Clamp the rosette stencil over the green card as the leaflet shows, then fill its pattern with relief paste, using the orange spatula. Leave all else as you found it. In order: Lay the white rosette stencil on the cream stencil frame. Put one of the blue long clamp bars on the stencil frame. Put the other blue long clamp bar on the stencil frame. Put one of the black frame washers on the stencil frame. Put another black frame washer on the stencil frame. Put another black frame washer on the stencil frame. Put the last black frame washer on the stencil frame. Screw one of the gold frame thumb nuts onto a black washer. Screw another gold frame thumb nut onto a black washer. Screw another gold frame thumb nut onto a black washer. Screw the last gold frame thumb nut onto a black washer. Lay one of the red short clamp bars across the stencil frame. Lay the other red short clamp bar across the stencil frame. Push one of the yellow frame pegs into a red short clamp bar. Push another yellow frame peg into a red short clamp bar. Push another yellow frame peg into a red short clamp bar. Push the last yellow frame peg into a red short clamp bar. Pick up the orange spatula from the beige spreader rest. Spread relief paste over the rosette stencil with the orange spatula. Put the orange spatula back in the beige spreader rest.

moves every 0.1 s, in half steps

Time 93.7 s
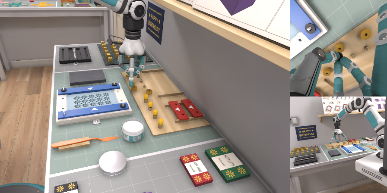C533 R492599447501600501594499533006t500490645i601467639m507509645r493509645l405469642e414504391

R441472420t500507496l505502503
R437484421i496501502l505501503
R435494422498500501500i495502503l504501502
R433500422i494502503
R432502423l502501501
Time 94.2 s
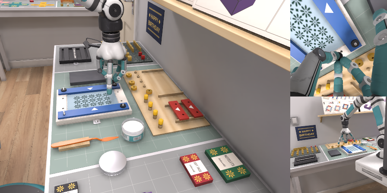C533 R474597425501600501594499533006t500489645i593470643m507508645r493509645l410471645e397491377

R431504421498498501500i496501502
R431504421
R433504421
R435506420499498503500
R437510419
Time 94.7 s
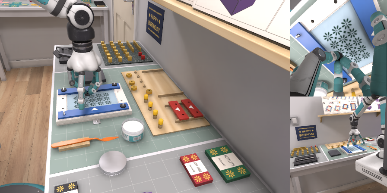C533 R455599404501600501594499535006t500489645i590471645m507508645r493509645l411471645e378486364

R437512419
R443512426
R451510438
R465510455498498501500
R480508471
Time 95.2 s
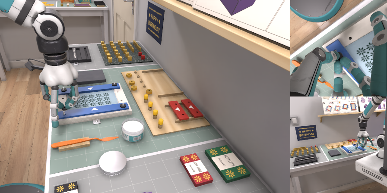C533 R442602387501600500593499536006t500489645i590471645m507508645r493509645l411471645e362486356

R491504486
R498500494
hold
hold
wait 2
R500500500
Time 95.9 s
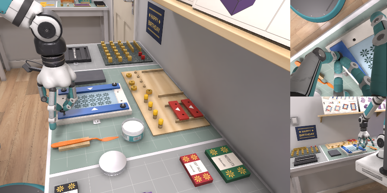C533 R442602386500600500593500536006t500489645i590471645m507508645r493509645l411471645e361486356

R501500502
hold
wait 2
R501500497
R502502499503500501500
R502504499
